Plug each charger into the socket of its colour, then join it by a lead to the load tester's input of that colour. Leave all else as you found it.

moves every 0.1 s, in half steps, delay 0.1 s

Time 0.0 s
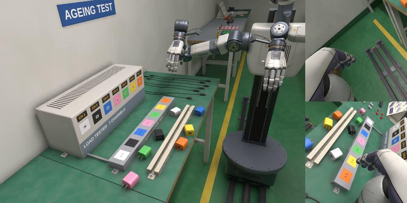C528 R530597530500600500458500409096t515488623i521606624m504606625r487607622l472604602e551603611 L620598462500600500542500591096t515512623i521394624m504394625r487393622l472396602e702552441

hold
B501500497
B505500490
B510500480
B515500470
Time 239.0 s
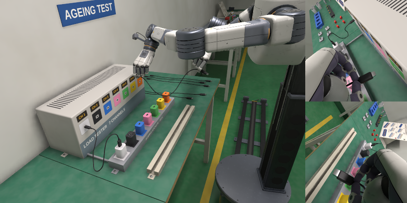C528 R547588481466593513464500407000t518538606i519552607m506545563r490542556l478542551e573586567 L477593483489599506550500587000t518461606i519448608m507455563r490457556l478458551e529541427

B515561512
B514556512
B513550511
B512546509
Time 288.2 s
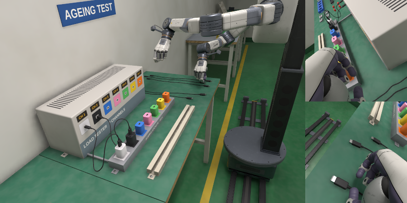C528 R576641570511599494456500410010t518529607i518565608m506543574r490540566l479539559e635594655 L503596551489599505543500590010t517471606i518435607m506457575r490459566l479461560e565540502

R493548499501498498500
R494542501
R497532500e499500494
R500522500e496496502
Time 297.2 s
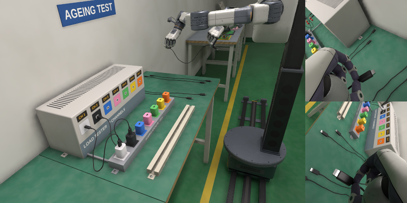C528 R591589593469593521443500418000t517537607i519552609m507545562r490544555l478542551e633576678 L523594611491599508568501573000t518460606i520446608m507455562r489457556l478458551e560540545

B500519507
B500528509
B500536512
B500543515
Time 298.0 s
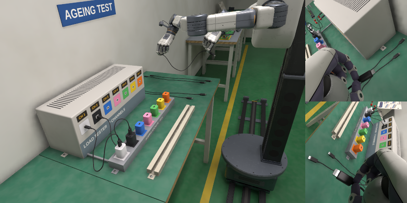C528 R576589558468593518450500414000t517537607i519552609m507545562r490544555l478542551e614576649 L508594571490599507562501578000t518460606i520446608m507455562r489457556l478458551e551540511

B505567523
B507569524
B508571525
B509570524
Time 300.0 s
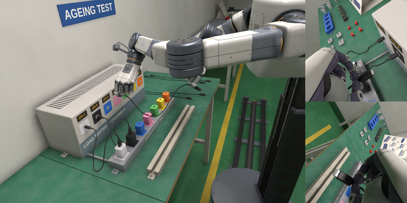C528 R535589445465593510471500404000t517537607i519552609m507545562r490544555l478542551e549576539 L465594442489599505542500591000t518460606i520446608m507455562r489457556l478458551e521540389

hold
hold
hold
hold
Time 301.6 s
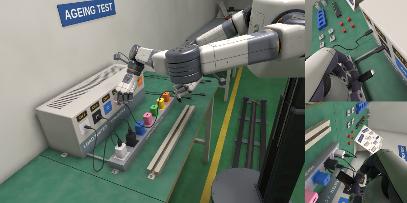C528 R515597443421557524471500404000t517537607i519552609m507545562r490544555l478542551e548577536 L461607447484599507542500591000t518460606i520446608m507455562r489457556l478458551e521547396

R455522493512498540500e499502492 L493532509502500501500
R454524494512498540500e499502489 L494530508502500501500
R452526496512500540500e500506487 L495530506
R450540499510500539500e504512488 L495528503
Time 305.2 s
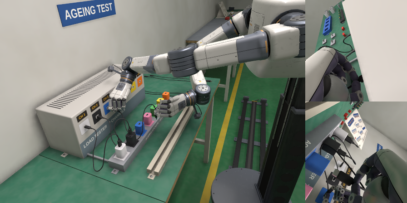C528 R495613443405511529471500404000t517537607i519552609m507545562r490544555l478542551e550582531 L451618453486599491538514591000t517460606i519446608m507455562r489457556l478458551e523554422

L501496498509506495500
hold
hold
L499500502
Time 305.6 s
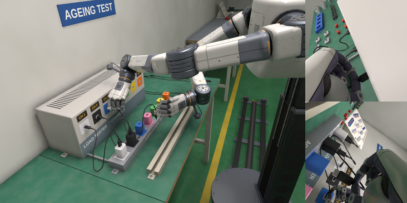C528 R495613443405511529471500404000t517537607i519552609m507545562r490544555l478542551e550582531 L451617452489599498542506590000t517460606i519446608m507455562r489457556l478458551e522553416

hold
hold
L500500500501498498500
L499500502
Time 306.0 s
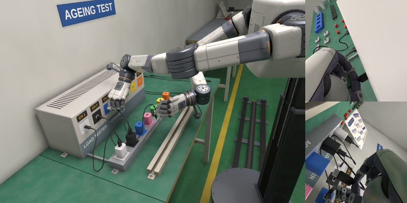C528 R495613443405511529471500404000t517537607i519552609m507545562r490544555l478542551e550582531 L451617453489599499542506590000t517460606i519446608m507455562r489457556l478458551e522553417

L495500503
L491500505
L487498507
L484498510t502488493i503512492
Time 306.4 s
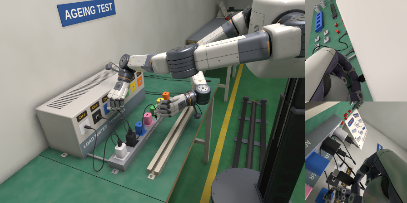C528 R495613443405511529471500404000t517537607i519552609m507545562r490544555l478542551e550582531 L450617453490599499541505591000t517460606i519446609m507455562r489457556l478458551e523553418

L480498515t503486491i503514490
L478500516t504484490i504516489
L482500514t504482488i504518487
Lt506480486i505520485
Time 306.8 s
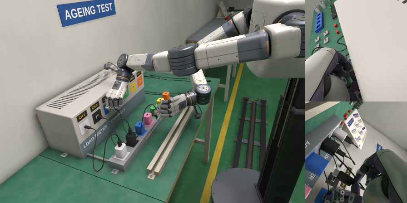C528 R495612442405511529471500404000t517537607i519552609m507545562r490544555l478542551e550582531 L449617454490600499541505591000t515460606i519446609m507455562r489457556l478458551e524553424

L483500512t506478484i505522482
hold
hold
L492500507t506481486i505520484m500500501r500500501l501501501
L500500500t504492495i502509492m500501505r501502504
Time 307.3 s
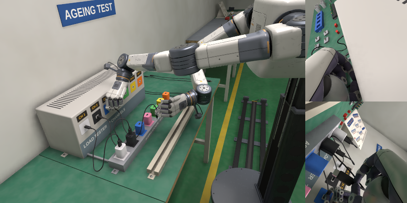C528 R496612442405511529471500404000t517537607i519552609m507545562r490544555l478542551e550582531 L449617454490599499540505591000t515459606i519445609m507455562r489457556l478458551e524553425

L501500498t503506499i500495498m500499507r501502507l501502504
Lt502512501i499490499m500501509r500502508l501502505
L502498501500500500500t502513502i499489500r500501506
R497498500 L502494501t500509502i499491501r500501504
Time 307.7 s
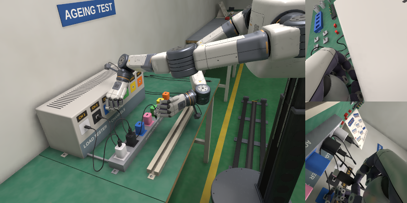C528 R495613443405511529471500404000t517537607i519552609m507545562r490544555l478542551e550582531 L449617454490599499541505591000t517463605i518442607m507455569r490459562l479460554e523553421

R481494498500504500500 L504474498t500502500i500498500m499500502r500500502l500500502
R462490496500508503500e489488481 L506452492r500500501
R448490495502510504500 L512440471500496500500l500500502
R445494495502510504500 L518442448501494498500m500500501l500500502
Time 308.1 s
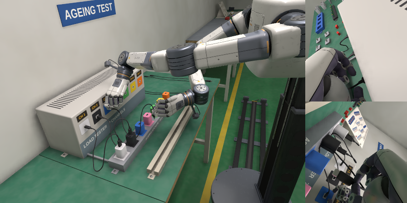C528 R491612443406511531469500405000t517537607i519552609m507545562r490544555l478542551e549581530 L450613454489599499541505591011t518471607i518434608m506456573r490460566l479460557e522551418

R445502495500512503500 L521456418503490500500
R450508496500510503500 L522472400503488500500
R454512497502510501500 L525482390503484500500
R462514496502508501500 L525484390503484500500e512486390
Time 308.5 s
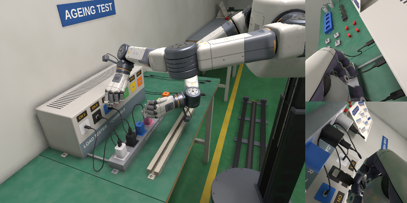C528 R481611442408508538462500408000t517537607i519552609m507545562r490544555l478542551e548581523 L453603440489599500536504593010t518471607i518435608m506456574r490460566l479460559e520547400

R477510497e498498480 L527482391503486500500
L526482389502486501500
L527482391503486500500
L527484391503486500500
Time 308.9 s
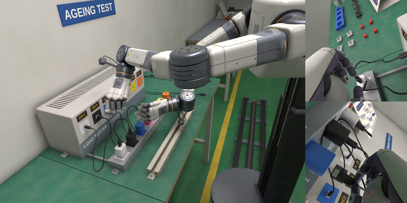C528 R475613442409507542458500409000t517537607i519552609m507545562r490544555l478542551e548581519 L458600418488599501526502597010t518471607i518435608m506456574r490460566l479460559e523544379

L525482393503486500500
L523484396502486501500
L518488415502488501500
L515490435500490500500
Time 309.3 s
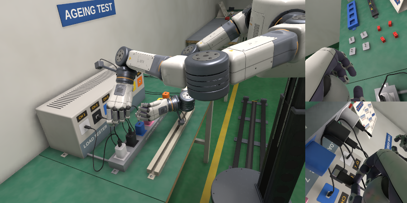C528 R476613442409507542458500409000t517537607i519552609m507545562r490544555l478542551e548581520 L464597397488599501517501599010t518471607i518435608m506456574r490460566l479460559e530543362

L509494466
hold
hold
L500500500
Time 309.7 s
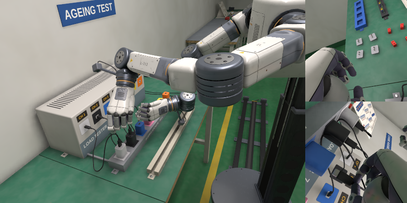C528 R476613442409507542458500409000t517537607i519552609m507545562r490544555l478542551e548581520 L466595388488599501513500599010t518471607i518435608m506456574r490460566l479460559e534543356

hold
R500500497502504501500
R499502494502510501500e507516478
R499504492503516502500 Le501494498
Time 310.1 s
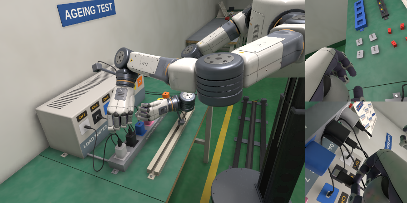C528 R476613442410507542458500409000t517537607i519552609m507545562r490544555l478542551e548581519 L466595388488599501513501599010t518471607i518435608m506456574r490460566l479460559e534543356

R501506493503516502500e518526464
R501506493503514502500
R502514497e518528481
R500512497e513520490
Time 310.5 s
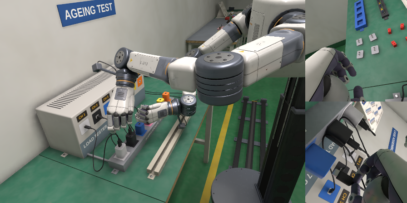C528 R476614441414505551449502414000t517537607i519552609m507545562r490544555l478542551e551585513 L466595388488599501513501599010t518471607i518435608m506456574r490460566l479460559e534542356

hold
hold
L500500500
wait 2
R499504502500502500500
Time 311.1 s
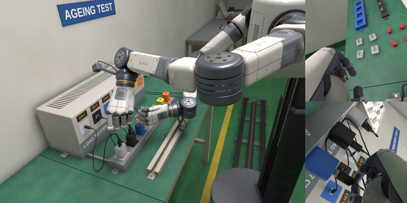C528 R476616440415505552448502415000t517537607i519552609m507545562r490544555l478542551e552588511 L466595388488599501513501599010t518471607i518435608m506456574r490460566l479460559e534542356

R499508502e511512496
R500512500e515518497
R502514501500500497500e516518500
R500520503498500496500t502514492i503486490e513514500
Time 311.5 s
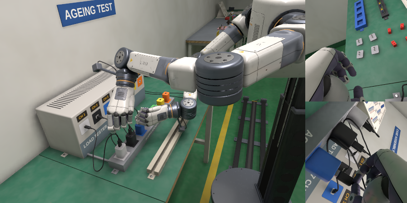C528 R476617441415504553447501415000t517537607i519552609m507545562r490544555l478542551e554589511 L466595388488599501513501599010t518471607i518435608m506456574r490460566l479460559e534542356

R499526504498500493500t503516490i504484488
R496530505498500493500t503518488i504483486
R499534504498500493500t505521486i505481484
R499526504t505522484i505479482
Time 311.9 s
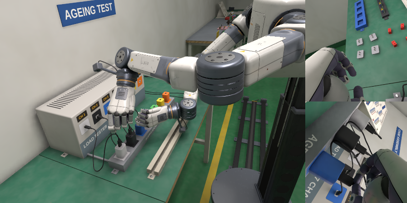C528 R476619441415508553447501415000t516537607i519552609m507545562r490544555l478542551e555591511 L466595388488599501513501599010t518471607i518435608m506456574r490460566l479460559e534542356

R499526504t506523483i506478481 L496502499501500498500
hold
hold
R499512502r500500501
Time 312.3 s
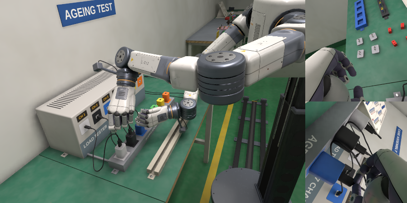C528 R476619441415508553447501415000t515538607i519552609m507545562r490544555l478542551e555591511 L466595389488599501513500599010t518471607i518435608m506456574r490460566l479460559e534542356

R499500502t505517489i504485487m500499503r500498502l500499501
R499496502t503504496i501500495m500497505r501496504l501498505
Rt502493499i499511498m500499507r500499506l501499506
Rt501491500i498513499m500499509r500499505l501498507
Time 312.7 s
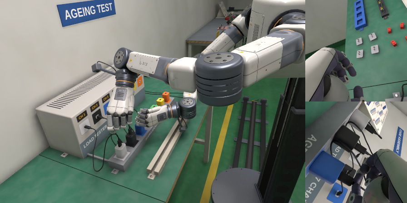C528 R476619441416509553447502415000t517538606i519553607m507543566r490541558l478540553e555591511 L465595388488599501513500599010t518471607i518435608m506456574r490460566l479460559e534542356

R505498497t501489502i498514501
R525496484t500495501i499505501m499500505r500500502
R545492472500500497500t500499500r500500502l500500502
R560490466496498489500r500500502l500500501
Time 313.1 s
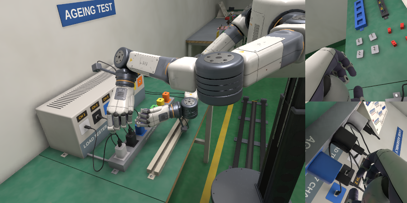C528 R479618439415509553447502415011t518528607i517566608m506543574r490541563l479539559e556591511 L465595388488599501513500599010t518471607i518435608m506456574r490460566l479460559e534542356

R561490471493496479500r500500502e506506502
R552494482488494470500i500499500r500500502
R536498493487492465500
R528500499485492460500
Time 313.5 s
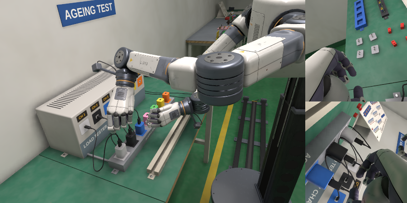C528 R489617434416525549451505413010t518529606i517565608m506543574r490541565l478539560e557593511 L466595388488599502513500599010t518471607i518435608m506456574r490460566l479460559e534542356

R526500500485492460500
R526500500485492460500
R526502500485492460500
R526500500485492460500e494492521
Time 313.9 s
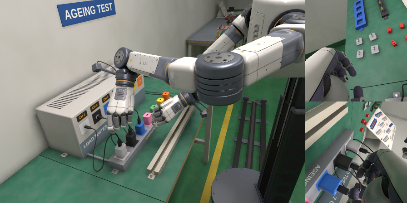C528 R495618434424551541458509410010t518529606i517565608m506543574r490541566l478539560e558594516 L466595388488599501513500599010t518471607i518435608m506456574r490460566l479460559e534542356

R524502501486492459500
R524500501486492459500
R526502500485492460500
R526502500485492460500
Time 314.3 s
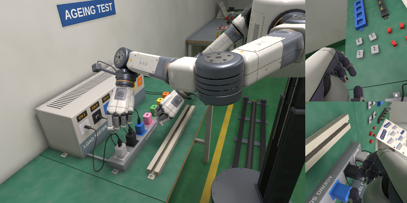C528 R501619433439573531465511407010t518529606i517565608m506543574r490541566l478539560e557592519 L466595388488599501513500599010t518471607i518435608m506456574r490460566l479460559e534542356

R523504500485492460500
R523504500485492460500
R523504500484492459500
R523506500485492458500
